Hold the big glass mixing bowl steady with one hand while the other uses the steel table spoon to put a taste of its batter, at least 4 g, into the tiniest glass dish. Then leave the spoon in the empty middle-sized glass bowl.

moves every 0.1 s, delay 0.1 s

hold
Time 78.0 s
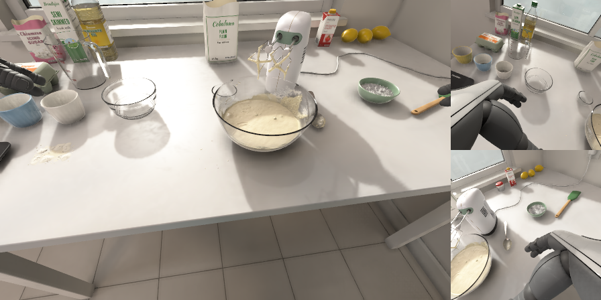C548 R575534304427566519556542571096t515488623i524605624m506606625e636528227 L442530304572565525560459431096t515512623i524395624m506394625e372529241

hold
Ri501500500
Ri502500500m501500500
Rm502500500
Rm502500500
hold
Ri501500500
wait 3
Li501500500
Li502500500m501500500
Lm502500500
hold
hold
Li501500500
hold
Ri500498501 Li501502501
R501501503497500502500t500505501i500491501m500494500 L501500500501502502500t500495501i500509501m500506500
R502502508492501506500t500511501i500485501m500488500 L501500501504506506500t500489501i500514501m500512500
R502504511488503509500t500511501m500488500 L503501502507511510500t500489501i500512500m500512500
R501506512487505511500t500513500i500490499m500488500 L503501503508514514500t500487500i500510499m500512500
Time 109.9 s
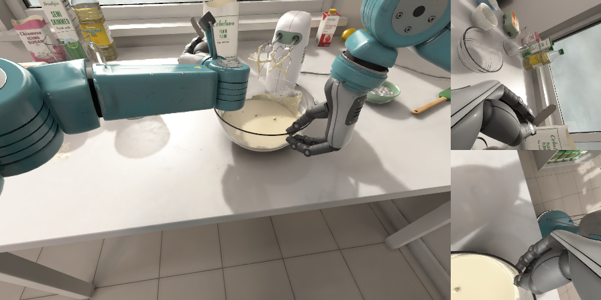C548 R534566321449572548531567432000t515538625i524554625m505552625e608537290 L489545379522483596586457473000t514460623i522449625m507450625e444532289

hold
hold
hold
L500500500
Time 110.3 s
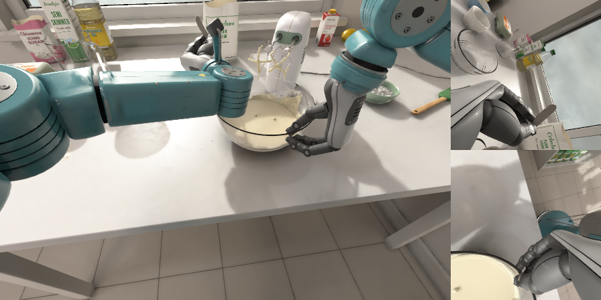C548 R534566321449572548531567432000t515538625i524554625m505552625e608537290 L489544379523482596587459472000t514460623i522449625m507450625e444533289

hold
hold
hold
hold
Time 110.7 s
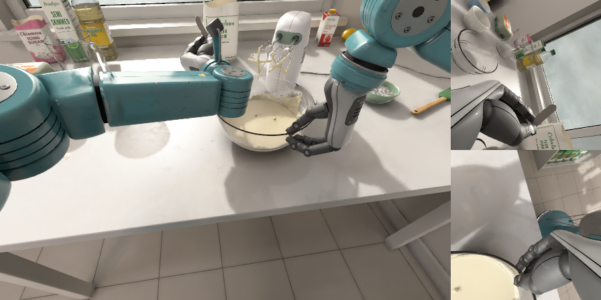C548 R534566321449572548531567432000t515539625i524554625m505552625e608537289 L489544379523482596587459472000t514460623i522449625m507450625e444533289

hold
hold
hold
hold
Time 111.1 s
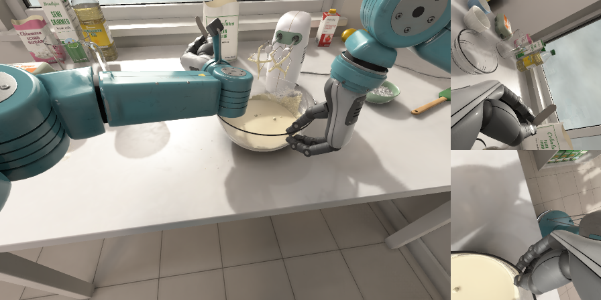C548 R534566321449572548531567432000t515539625i524554625m505552625e608537289 L489544379523482596587459472000t514460623i522449625m507450625e444533289

hold
hold
hold
L498496501498499495500e500503501
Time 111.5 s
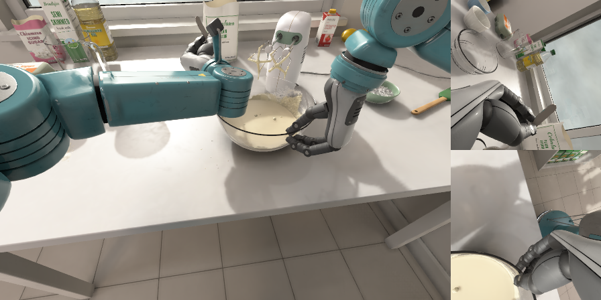C548 R534566321449572548531567432000t515539625i524554625m505552625e608537289 L489544379523482596587459472000t514460623i522449625m507450625e444533289

L495492502495497491500e497504500
L492490503492496488500e496500499
L491488503491497485500e497494500
L493486501491497484500t502466482i497516492m497523484e497487499
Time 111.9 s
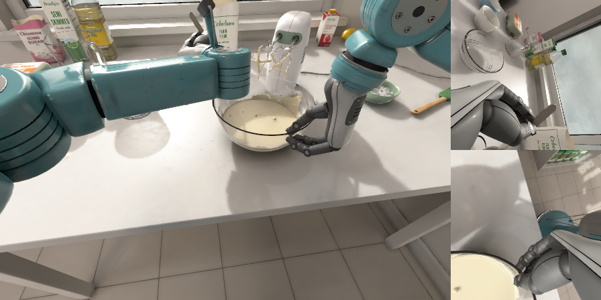C548 R534566321449572548531567432000t515539625i524554625m505552625e608537289 L486541380516489598579442481000t514460623i522449625m507450625e443533289

L494485499490497484500
L497487497489497484500
L501489494488498485500i497514493e500481497
Rm500496497 L505492490487499486500e499475495
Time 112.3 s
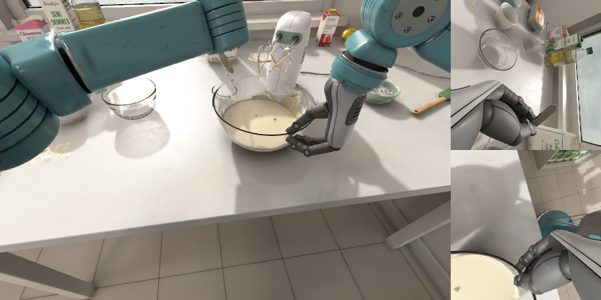C548 R534566321449572548531567432000t515539625i524554625m505552625e608537290 L484536379511502599564424495000t514460624i524449625m506450625e442526289

L508494487487500487500i496512494e501477496
L510501485487501489500t503465480i494506497e500486497
L512506483486501492500e504490498
L513511482487501496500i495510496e506492498
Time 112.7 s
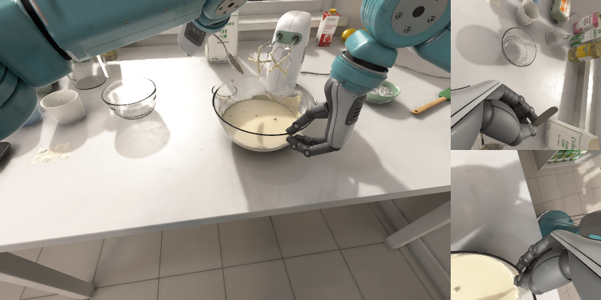C548 R534566321449572548531567432000t515539625i524554625m506552624e608537289 L488537373513520597551415510000t514460623i524448625m506450625e443519287

L516515482488502499500t503466482i496515493e509496499
L517519482489503500500t503467482i496518492
L518522482489503501500i495516492
L519524482491503502500i494512494
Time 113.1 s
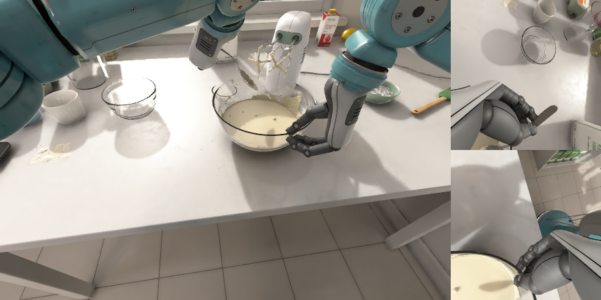C548 R534566321449572548531567432000t515539625i524554625m506552624e608537290 L495545365516535592551417523000t514460623i522449625m506450625e446519287

L520524483493503503500i497517492
L519526485495503504500i498519490
L518527488496503504500i497517491
L515527492498503503500i496515493
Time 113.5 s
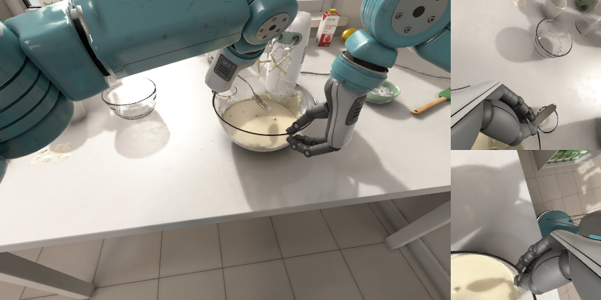C548 R534566321449572548531567432000t515539625i524554625m506552624e608537289 L504556358518544588557422527000t514460623i523449625m506450625e452524288

L512525496501503502500
L510519497502503497500
L508512497502503491500i497517491
L505507496502503488500
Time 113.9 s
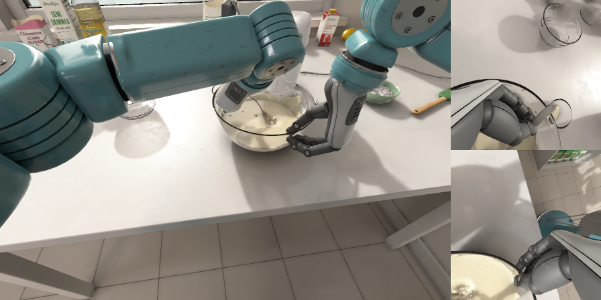C548 R534566321449572548531567432000t515539625i524554625m506552624e608537289 L508565357524541588554419523000t514460623i522448625m506450625e451529288

L504502496503503486500
L502495497501502484500
L499488497498500482500
L495484494497500481500e473501500
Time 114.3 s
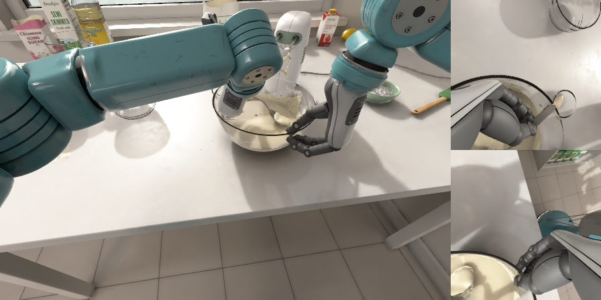C548 R534566321449572548531567432000t515539625i524554625m506552624e608537289 L510563355534533588535409521000t514460623i521449625m506450625e442532289

L492481492496501480500e467501498
L486481491496502480500
L482484491496502481500
L477488493497501482500
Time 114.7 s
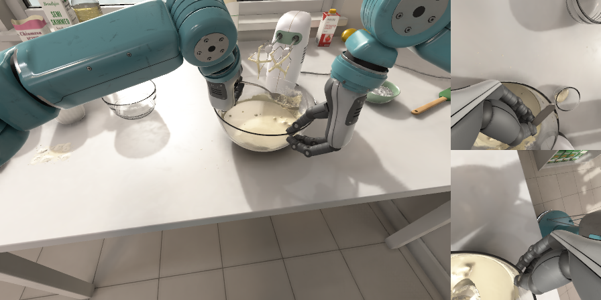C548 R534566321449572548531567432000t515539625i524554625m506552624e608537289 L505555351544527585508404526000t514460623i521449625m506450625e426534288

L474490496498500484500
L471495501499498487500
Ri498493498m500496499 L469500505499496491500
L469504511500494495500
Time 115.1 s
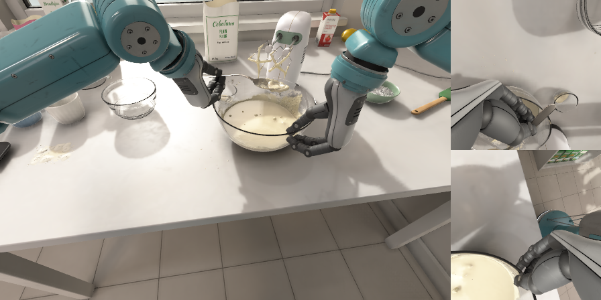C548 R534566321449572548531567432000t515539625i524554625m506552624e608537289 L493553351546520586489405528000t514460623i521449625m506450625e412539283

L470507515501493498500
L472508520501491499500
L474508525500488499500
L478508528500487499500
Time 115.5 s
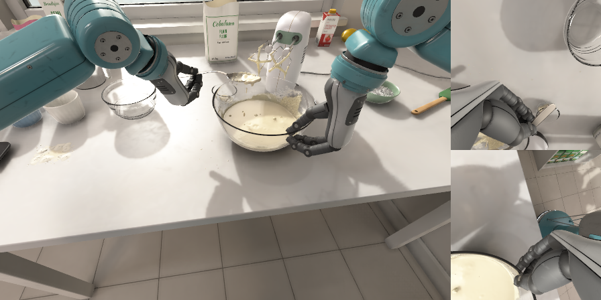C548 R534566321449572548531567432000t515538625i523554626m506552625e608537289 L480556360535518592483405525000t514460623i521449625m506450625e408542281

L482509529500486500500
L485511529500486500500
L488512529500486500500
L491514526500487500500
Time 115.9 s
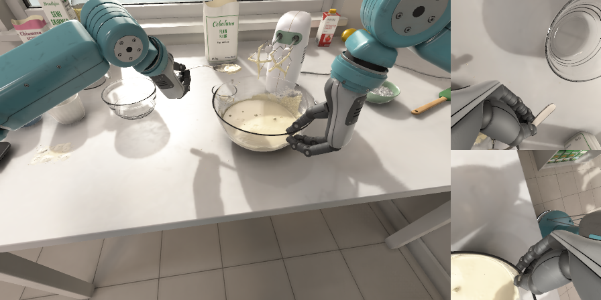C548 R534566321449572548531567432000t515538625i523554625m506552625e608537289 L472560373516518597478405521000t514460623i521449625m506450625e414543284

L495515523500489501500
L497515518500491501500
L498512513501493501500
L499507507
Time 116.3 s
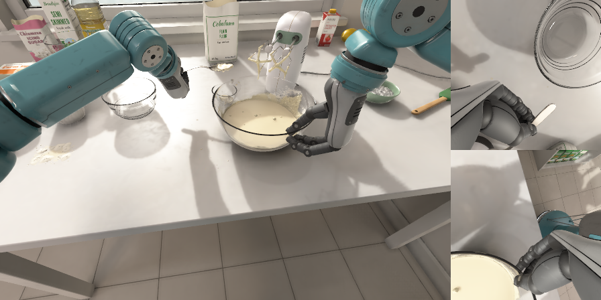C548 R534566321449572548531567432000t515538625i523554625m506552625e608537289 L470566381502518598476405518000t514460623i521449625m506450625e421544286

hold
hold
Lt502466482
hold
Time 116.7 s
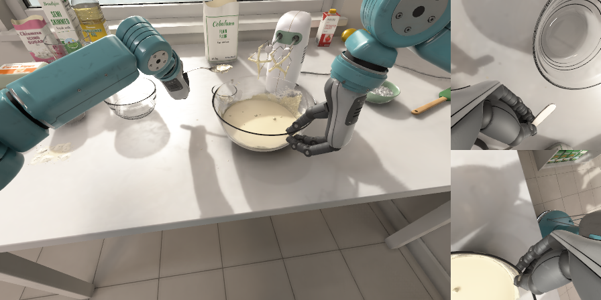C548 R534566321449572548531567432000t515538625i523554625m506552625e608537289 L470567382501518598476404517000t514460623i521449625m506450625e422544286

hold
hold
hold
hold
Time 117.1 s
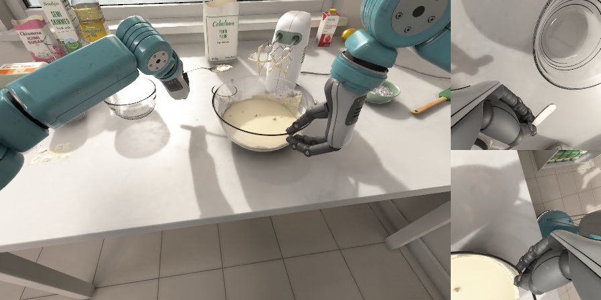C548 R534566321449572548531567432000t515538625i523554625m506552625e608537289 L470567382501518598476404517000t514460623i521449625m506450625e422544286

hold
hold
hold
hold
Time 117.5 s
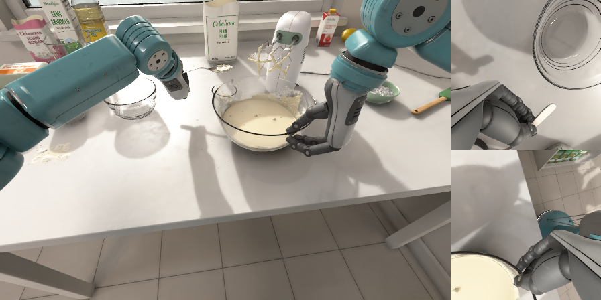C548 R534566321449572548531567432000t515538625i523554625m506552625e608537289 L470567382501518598476404517000t514460623i521449625m506450625e422544286

hold
hold
hold
hold
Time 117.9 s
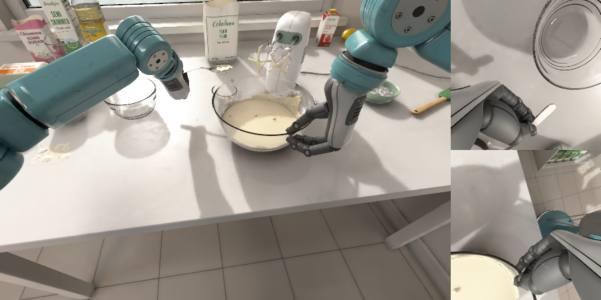C548 R534566321449572548531567432000t515538625i523554625m506552625e608537289 L470567382501518598476404517000t514460623i521449625m506450625e422544286

hold
hold
hold
hold
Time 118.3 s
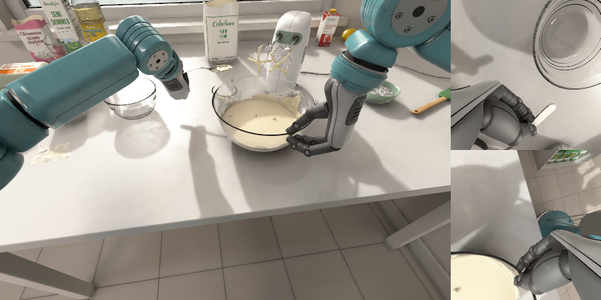C548 R534566321449572548531567432000t515538625i523554625m506552625e608537289 L470567382501518598476404517000t514460623i521449625m506450625e422544286

hold
L498498500501500507500
L496497501502500514500
L495494501502500517500
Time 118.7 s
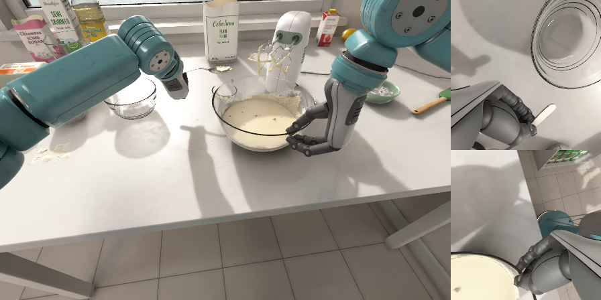C548 R534566321449572548531567432000t515538625i523554625m506552625e608537289 L469566382500516599486402516000t514460623i521449625m506450625e423543287

L494492501503499518500
L496490500504499518500
L498489500504499518500
L500487500504499518500
